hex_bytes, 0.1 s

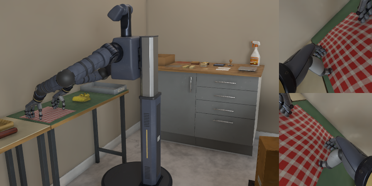R -582 570 1839, 0 100 0, -94 0 35, 58, tips 15 10 124, 21 83 125, 4 83 125, -13 84 122, -28 85 109. L -673 570 1652, 0 100 0, 84 0 -54, 58, tips 15 -10 124, 21 -83 125, 4 -83 125, -12 -84 121, -28 -85 109. Base. Camera 585, 0 25 97, 100 2 0

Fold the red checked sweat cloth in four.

7FF8058318008008006478008008008008008008008008008008008008008008007FE7FF816800800800630800800800800800800800800800800800800800800800800800800
